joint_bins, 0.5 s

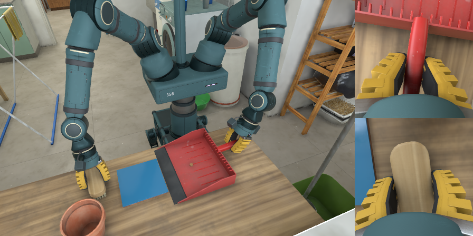R joints 19 41 -29 101 57 22 84, 516 -494 855, 37 3 -93, 8 -100 0, 47. L joints -14 54 -9 102 30 27 72, 548 2 863, 0 -44 -90, -100 -1 0, 19. Torso joints 116. Camera 1017 -360 1466, -73 24 -64, 34 94 -4

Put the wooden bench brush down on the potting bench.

128 128 128 128 128 128 127 225 129 128 129 128 128 127 127 158 128
